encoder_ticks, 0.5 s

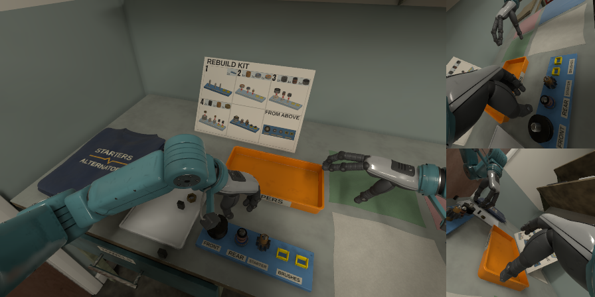R joints 109 34 -143 72 -143 -51 -127, 574 -133 139, 12 56 -82, 18 80 58, 96, tips 15 -12 123, 21 106 124, 4 106 125. L joints 46 34 -46 128 42 -86 24, 430 88 114, 0 1 -100, -76 65 0, 34, tips 15 -22 124, 22 -71 126, 4 -72 125. Torso joints 283. Base. Head 20 41. Camera 157 29 546, 71 26 -66, 34 -94 0
3286,2434,426,2867,421,1464,606,96,15,-12,123,21,106,124,4,106,125,2568,2431,1528,3507,2524,1066,2323,34,15,-22,124,22,-71,126,4,-72,125,283,0,0,2048,2278,2517

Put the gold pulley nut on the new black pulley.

3286,2434,426,2867,421,1464,606,96,15,-12,123,21,106,124,4,106,125,2570,2571,1604,3394,2809,1199,1970,34,15,-22,124,22,-71,125,4,-72,125,283,0,0,2048,2278,2517
